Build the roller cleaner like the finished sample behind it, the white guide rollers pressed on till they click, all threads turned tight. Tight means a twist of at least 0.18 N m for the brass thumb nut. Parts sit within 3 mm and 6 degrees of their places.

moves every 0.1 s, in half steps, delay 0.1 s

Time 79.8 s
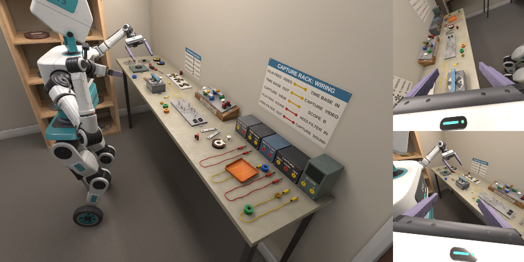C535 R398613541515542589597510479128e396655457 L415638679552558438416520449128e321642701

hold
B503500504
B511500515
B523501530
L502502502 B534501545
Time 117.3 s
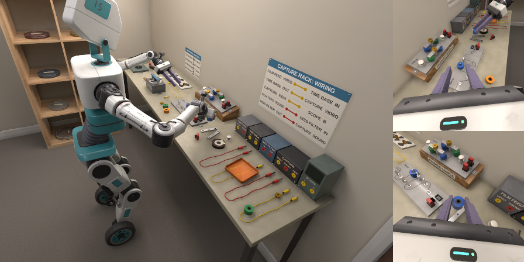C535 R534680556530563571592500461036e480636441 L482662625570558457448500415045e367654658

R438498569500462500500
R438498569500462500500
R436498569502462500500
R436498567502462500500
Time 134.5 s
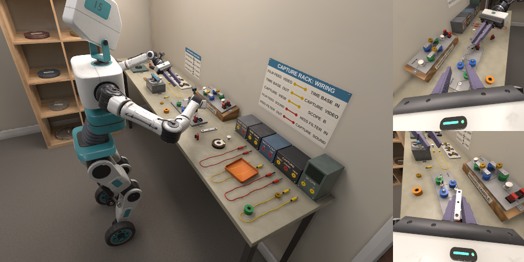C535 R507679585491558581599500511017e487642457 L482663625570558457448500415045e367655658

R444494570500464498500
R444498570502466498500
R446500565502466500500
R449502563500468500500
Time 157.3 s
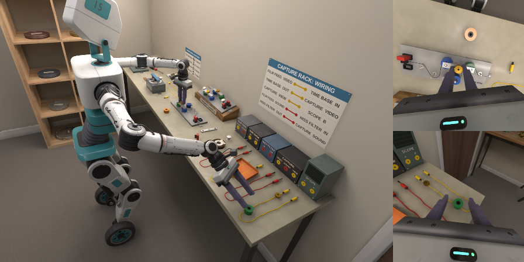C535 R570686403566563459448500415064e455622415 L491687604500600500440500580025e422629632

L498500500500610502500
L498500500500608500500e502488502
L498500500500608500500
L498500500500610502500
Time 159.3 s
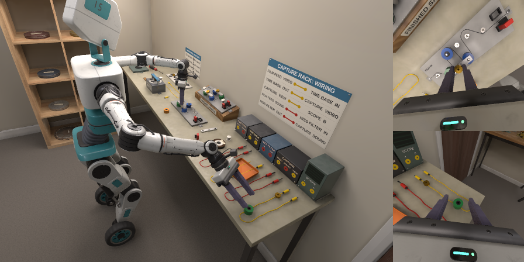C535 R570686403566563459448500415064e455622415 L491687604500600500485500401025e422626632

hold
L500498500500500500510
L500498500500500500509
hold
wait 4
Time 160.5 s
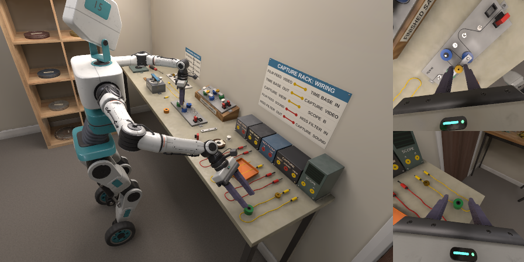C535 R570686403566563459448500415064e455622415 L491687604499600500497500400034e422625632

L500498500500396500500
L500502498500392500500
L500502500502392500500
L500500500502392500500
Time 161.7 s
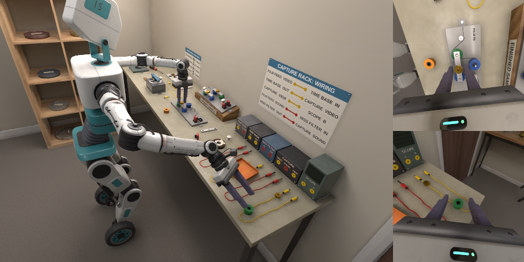C535 R570686403566563459448500415064e455622415 L491687604499600500574500567034e422627632

L500500502500392500500
L500500500500392500500
L500500500500392500500
L500500500500390500500e500500500
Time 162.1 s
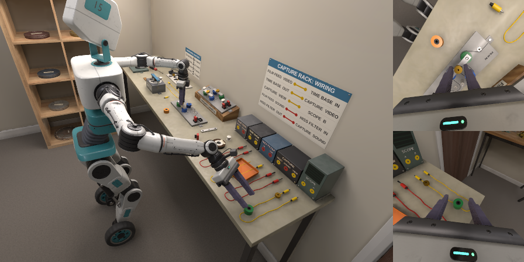C535 R570686403566563459448500415064e455622415 L491687604499600500503500600034e422628632

L500500500500390500500
L500500500500392500500
L500502498500392500500
L500500500502392500500e498502500
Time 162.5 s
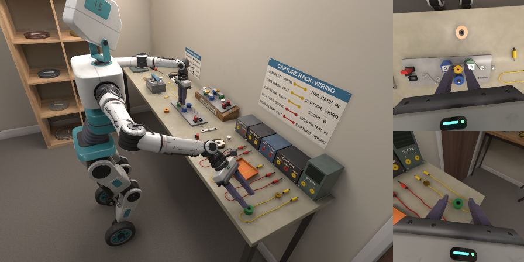C535 R570686403566563459448500415064e455622415 L491687604499600500422500563034e422629631

L500500500502392500500
L500498500500390500500
L500500500500390500500
L500500500500392500500e500502500
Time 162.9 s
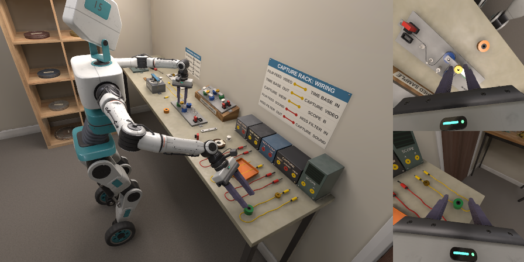C535 R570686403566563459448500415064e455622415 L491687604499600500400499496034e422630631

L500502500500392500500
L500500502502398498500
L500500500502436500500
L500500500500478500500
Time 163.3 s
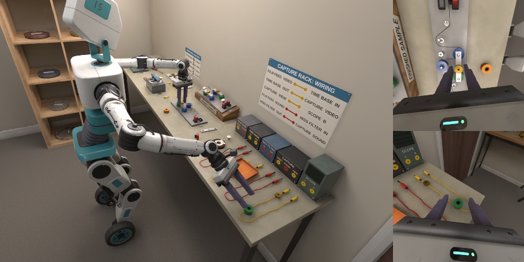C535 R570686403566563459448500415064e455622415 L491687604499600500429500429034e422631631

hold
L500500502500500500466
hold
hold
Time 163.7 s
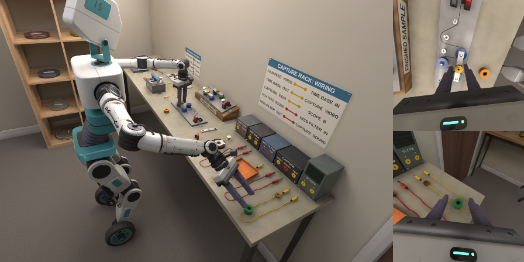C535 R570686403566563459448500415064e455622415 L491687604499600500432500426034e422631631

hold
L500500500
hold
L500500500500508500500
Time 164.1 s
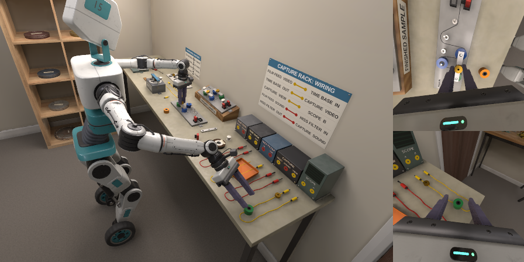C535 R570686403566563459448500415064e455622415 L491687604499600500432500427025e422632631

L500500500500546500500
L500500500500586500500
L500500500500604500500e499488504
L500500500498608500500
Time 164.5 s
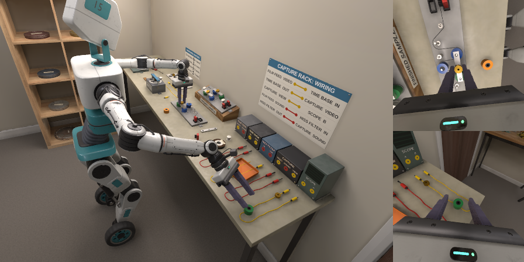C535 R570686403566563459448500415064e455622415 L491687604499600501402500481025e422630631

L500500500498608500500
L500500500500608500500
L500500500500610500500
L500500500500610502500e500488500
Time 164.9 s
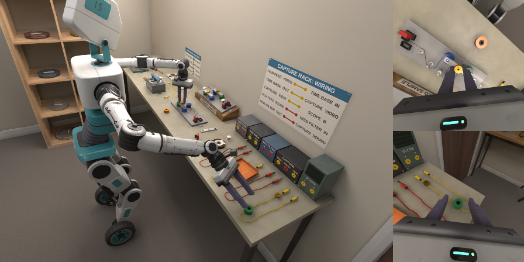C535 R570686403566563459448500415064e455622415 L491687604500600500413500550025e422630632

L498500500500608502500
L498500500500608502500
L498500500500610502500
L498500500500610502500
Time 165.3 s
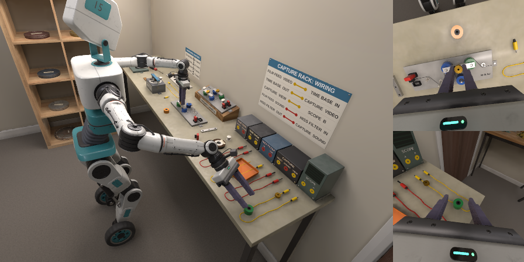C535 R570686403566563459448500415064e455622415 L491687604500600500477500597025e422628632

L498500500500608502500e500488500
L498500500500608502500
L498500500500610500500
L498498502500610500500
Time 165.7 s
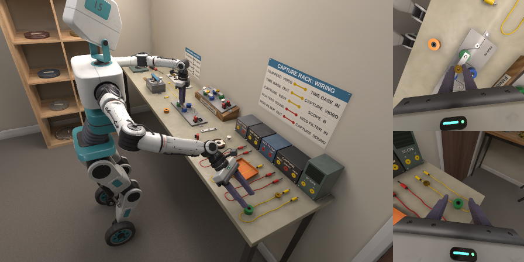C535 R570686403566563459448500415064e455622415 L491687604500600500555500584025e422627632

L498498502500608502500
L498498502500608502500
L498498502500608500500e500490502
L498498502500608500500
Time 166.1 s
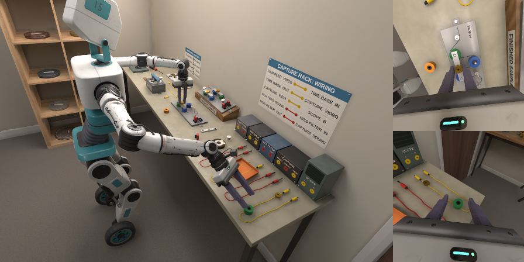C535 R570686403566563459448500415064e455622415 L491687604500600500600500508025e422626632

L498498502500610500500
L500498502500610500500
L500498502500608502500
L500498502500608502500e502490498
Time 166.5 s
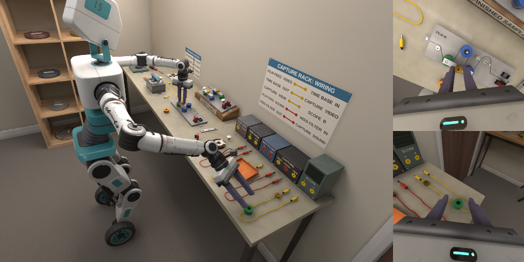C535 R570686403566563459448500415064e455622415 L491687604500600500580500440025e422626632

L500498502500608500500
L500498502500608500500
L500498502500610500500
L500498502500602500500
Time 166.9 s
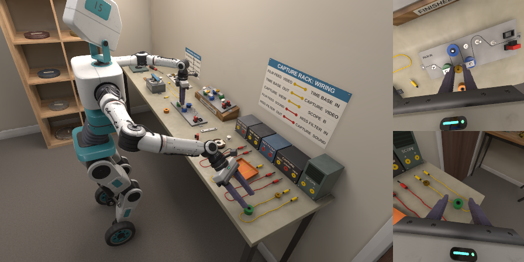C535 R570686403566563459448500415064e455622415 L491687604499600500502500400025e422626632

L500498502500564500500
hold
L500498500500504500500
hold
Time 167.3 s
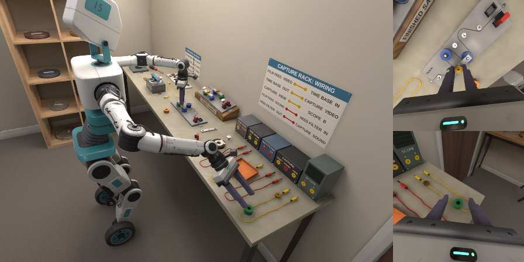C535 R570686403566563459448500415064e455622415 L491687604499600500483500401025e422626632

L500498500500500500510
L500498500500498500509
hold
L500498500500500500500
L500500500500494500500
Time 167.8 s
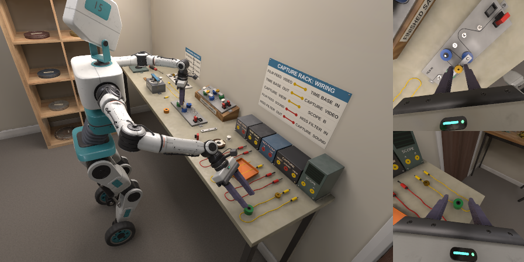C535 R570686403566563459448500415064e455622415 L491687604499600500484500401034e422626632

L500502500500456500500e500496500
L500500500500414500500
L500500500500394500500
L500502500500392500500e500504500
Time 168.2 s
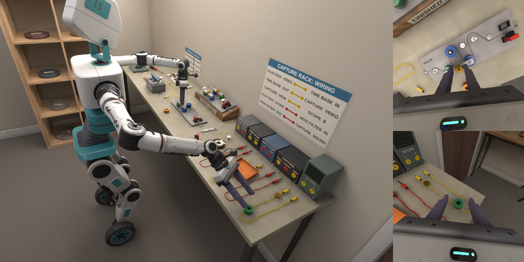C535 R570686403566563459448500415064e455622415 L491687604499600500545500411034e422626632

L500500500500392500500
L500500500500390500500
L500500500502390500500e500496500
L500500500502392500500
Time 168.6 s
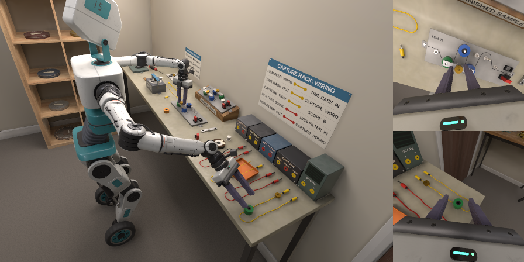C535 R570686403566563459448500415064e455622415 L491687604499600500592501462034e422626632

L500498498500392500500
L500500500500392500500
L500502500500390500500
L500500500500390500500e500500500
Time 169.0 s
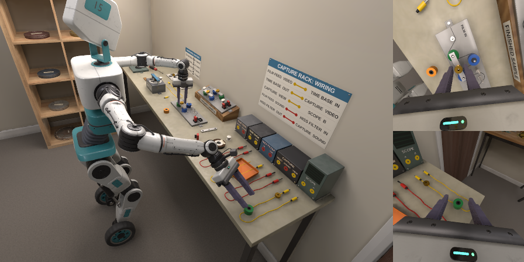C535 R570686403566563459448500415064e455622415 L491687604500600500591500541034e422627632

L498500500500392500500
L500500500500392500500
L500502500500392500500
L500500500500392500500e502498500
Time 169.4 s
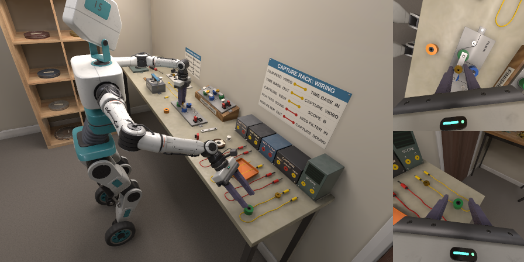C535 R570686403566563459448500415064e455622415 L491687604500600500533500594034e422628632

L500500500500390500500
L500498500500390500500
L500500500500392500500
L500500500500392500500
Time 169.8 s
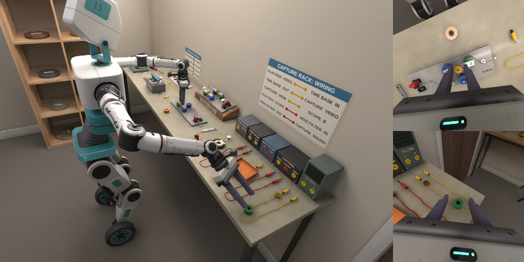C535 R570686403566563459448500415064e455622415 L491687604500600500454500589034e422628632

L500500500500392500500e502504498
L500500498500392500500
L500500500500390500500
L500502500500390500500e500502500
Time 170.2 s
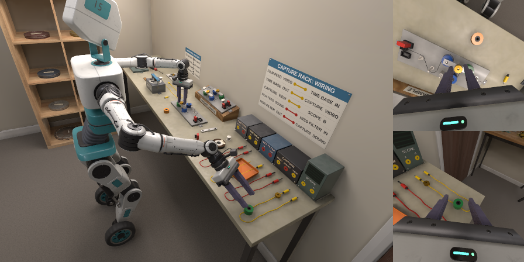C535 R570686403566563459448500415064e455622415 L491687604500600500404500527034e422630631

L500500500500392500500
L500498500500392500500
L500500500500392500500
L500500500502398500500
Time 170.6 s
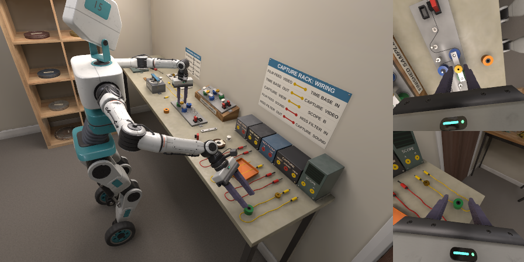C535 R570686403566563459448500415064e455622415 L491687604499600500414500449034e422631631

L500500500500436500500e500502500
L500500500500478500500
hold
L500500500500500500467
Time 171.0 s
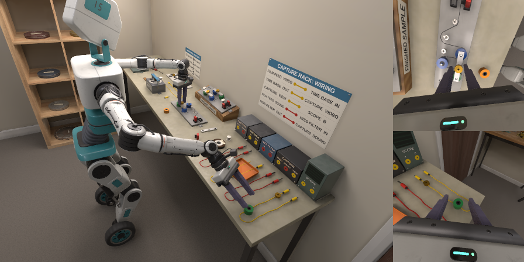C535 R570686403566563459448500415064e455622415 L491687604499600500432500426034e422631631

hold
hold
hold
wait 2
L500500500500508500500
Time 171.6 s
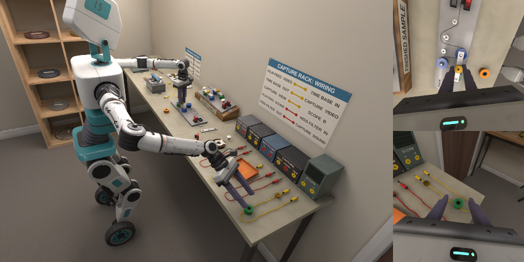C535 R570686403566563459448500415064e455622415 L491687604499600500432500426024e422631631

L500500500500546500500
L500500500500586500500
L500500500500604500500e497490505
L500500500500608500500
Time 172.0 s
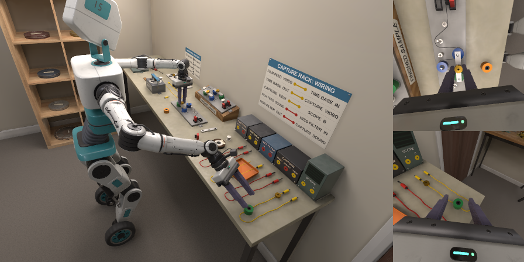C535 R570686403566563459448500415064e455622415 L491687604499600500408500461024e422630631

L500500500500610500500
L500500500500608500500
L500500500500608500500
L500500500500610500500e500492502
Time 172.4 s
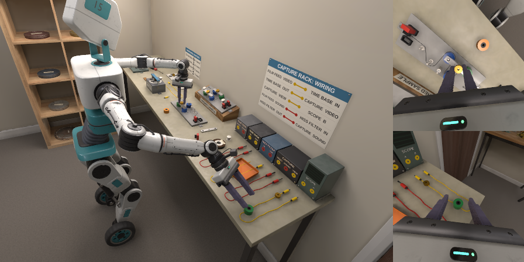C535 R570686403566563459448500415064e455622415 L491687604500600500408500540024e422630632

L500500500500610502500
L498500500500608502500
L498500500500608502500e500494500
L498500500500610502500
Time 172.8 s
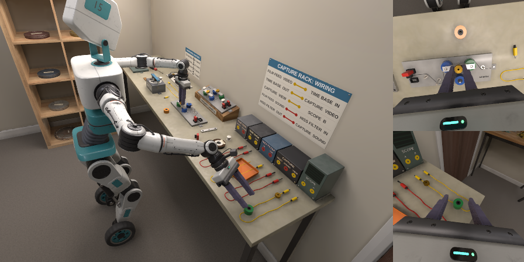C535 R570686403566563459448500415064e455622415 L491687604500600500476500597024e422628632

L498500500500610502500
L498500500500608502500e500490500
L498500500500608502500
L498500500500608502500
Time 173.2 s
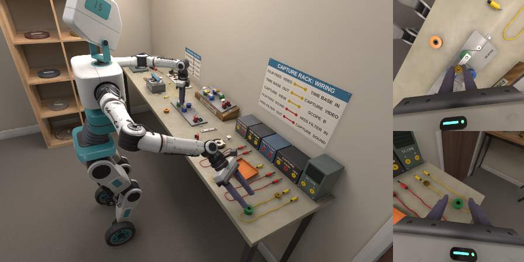C535 R570686403566563459448500415064e455622415 L491687604500600500546500589024e422627632

L498500502500610502500
L498500502500610500500
L498500502500608500500e500494502
L498500502500608502500
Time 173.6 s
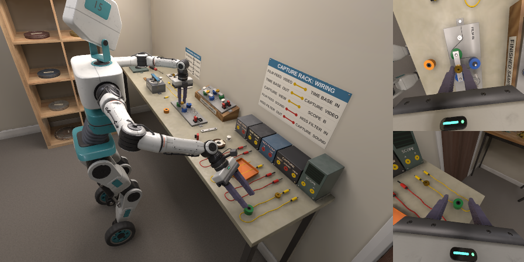C535 R570686403566563459448500415064e455622415 L491687604500600500598500518024e422627632

L500500502500608502500
L500500502500608502500
L500500502500610502500e498490500
L500498502500610502500
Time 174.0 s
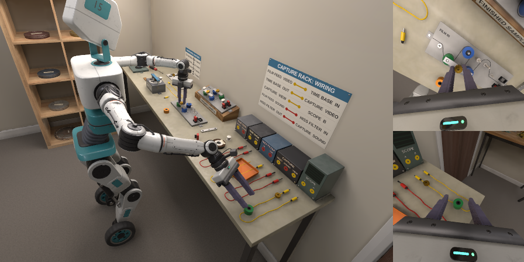C535 R570686403566563459448500415064e455622415 L491687604500600500580500440024e422626632

L500498502500608502500
L500498502500608500500
L500498502500608500500
L500498502500602500500
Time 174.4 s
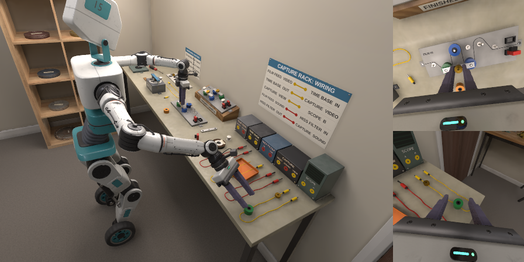C535 R570686403566563459448500415064e455622415 L491687604499600500522500402024e422626632

L500498500500564500500
L500498500500524500500
hold
hold
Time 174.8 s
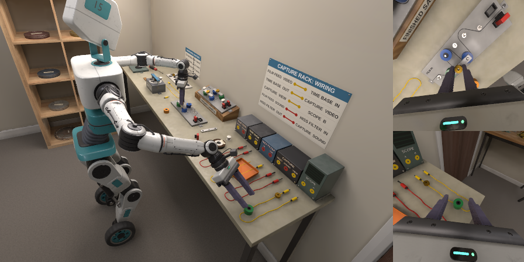C535 R570686403566563459448500415064e455622415 L491687604500600500483500401024e422626632

L500498500500498500510
hold
L500498500500500500500
hold
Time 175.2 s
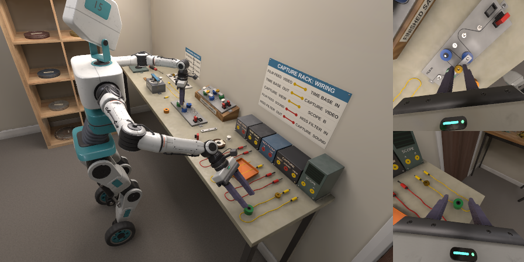C535 R570686403566563459448500415064e455622415 L491687604500600500483500401034e422626632

L500500500500492500500e502490500
L500502500500454500500
L500500500500414500500
L498502500500396500500
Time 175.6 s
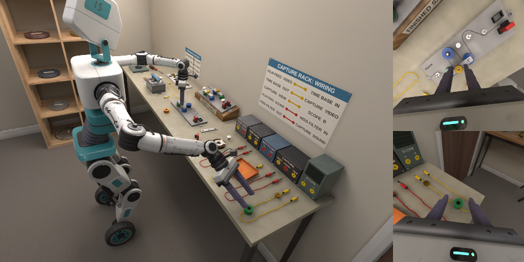C535 R570686403566563459448500415064e455622415 L491687604499600500516500401034e422625632

L500500500500392500500
L500500500500392500500e500502500
L500500500500392500500
L500500500502390500500
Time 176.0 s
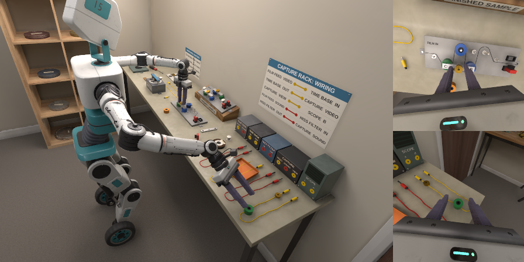C535 R570686403566563459448500415064e455622415 L491687604500600500583500444034e422626632

L500500500502390500500e498502500
L500500500500392500500
L500500500500392500500e500498500
L500502500500392500500
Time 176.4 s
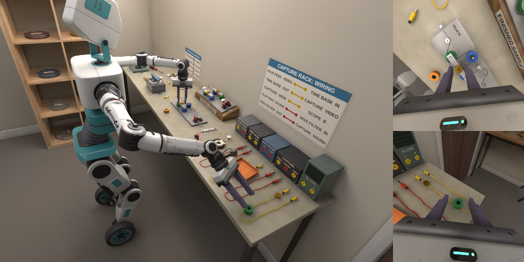C535 R570686403566563459448500415064e455622415 L491687604499600500595500532034e422626632

L500500500500392500500
L500500500500390500500
L500500500500390500500e504502497
L500500498500392500500
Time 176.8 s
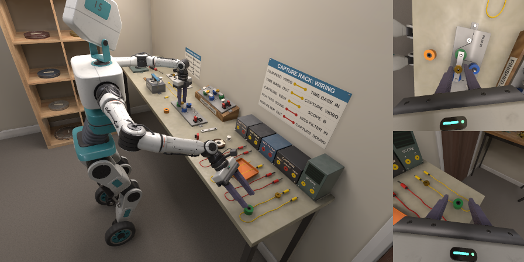C535 R570686403566563459448500415064e455622415 L491687604499600500551500586034e422627632

L500498500500392500500
L500500500500392500500e500502500
L500500500500392500500
L500500500500392500500
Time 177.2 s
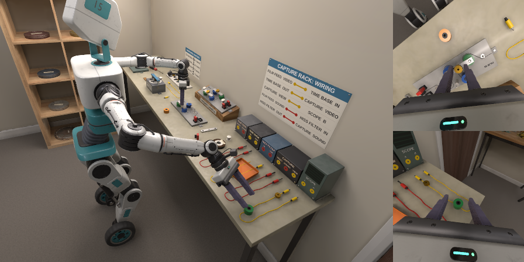C535 R570686403566563459448500415064e455622415 L491687604500600500473500596034e422628632

L500500500500390500500
L500500500500390500500e504502497
L500500500500392500500
L500500500500392500500
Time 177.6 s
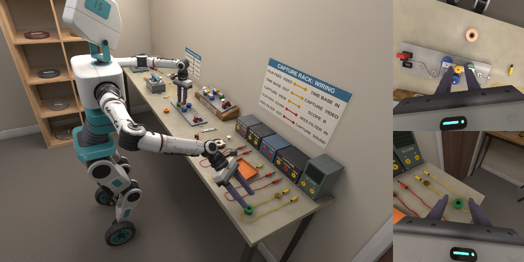C535 R570686403566563459448500415064e455622415 L491687604500600500411500546034e422629632

L500500500500392500500e504502497
L500500500500390500500
L500500500500390500500
L500500500500392500500
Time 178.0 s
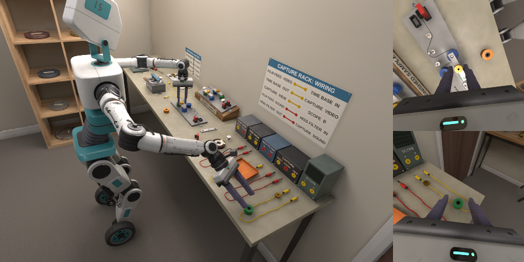C535 R570686403566563459448500415064e455622415 L491687604499600500406499466034e422631631

L500500500502400500500e502502498
L500500500500436500500
L500500500500476500500
hold
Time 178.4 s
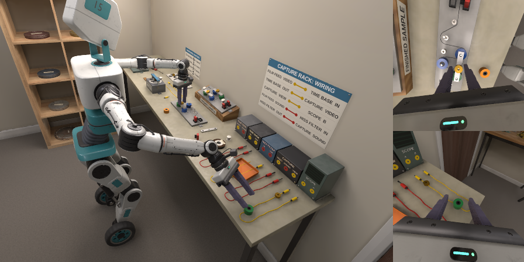C535 R570686403566563459448500415064e455622415 L491687604499600500433500426034e422631631

L500500500500502500466
L500500500
L500500500500500500500
hold
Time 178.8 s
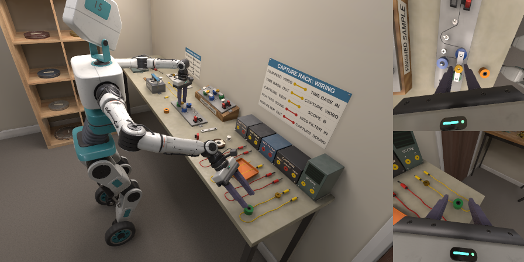C535 R570686403566563459448500415064e455622415 L491687604499600500432500426025e422631631

hold
hold
L500500500500508500500
L500500500500542500500
L500500500500580500500
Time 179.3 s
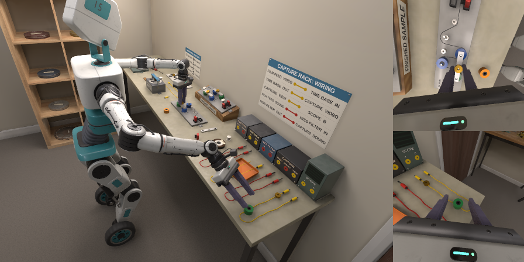C535 R570686403566563459448500415064e455622415 L491687604499600500428500431024e422631631

L500500500500598500500
L500500500500600500500e497490505
L500500500500600500500
L500500500500602500500
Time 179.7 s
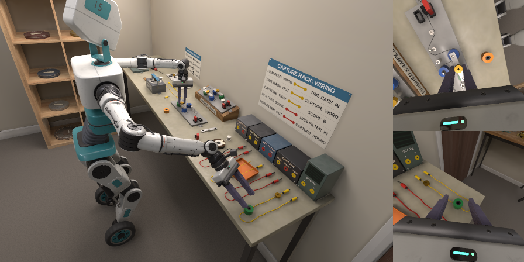C535 R570686403566563459448500415064e455622415 L491687604500600500400500504024e422630631

L500500500498602500500
L500500500498602500500
L500500500500602500500e500488502
L500500500500600500500
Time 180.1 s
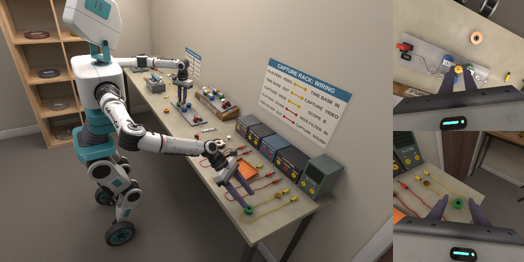C535 R570686403566563459448500415064e455622415 L491687604500600500424500565024e422628632

L498500500500600500500
L498500500500602500500
L498500500500602500500
L498500500500602502500
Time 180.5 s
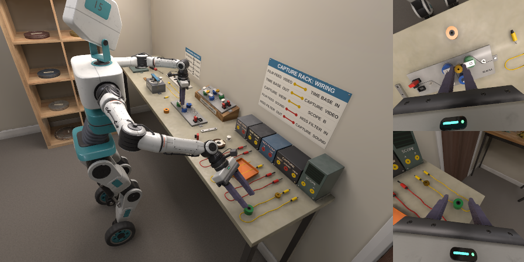C535 R570686403566563459448500415064e455622415 L491687604500600500490500599024e422628632

L498500500500602502500e500490500
L498500500500598500500
L500500502500578500500
L500500500500554500500
